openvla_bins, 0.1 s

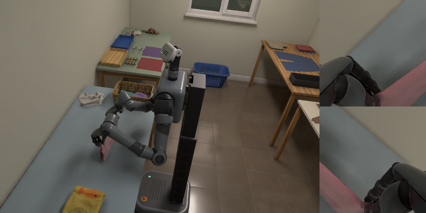R -323 112 1794, 6 82 57, -99 -2 14, 0, tips 16 36 124, 24 51 125, 6 51 125, -13 48 121. L -366 223 1622, 4 83 56, 96 11 -24, 0, tips 16 -38 123, 24 -54 125, 6 -54 125, -13 -48 121. Base. Camera 2098, 9 -82 -57

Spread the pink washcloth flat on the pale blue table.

128 128 128 128 128 128 0 128 128 128 128 128 128 128 128 128 128 128 128 128 128 127 128 128 128 0 128 128 128 128 128 128 128 128 128 128 128 128 128 128 128
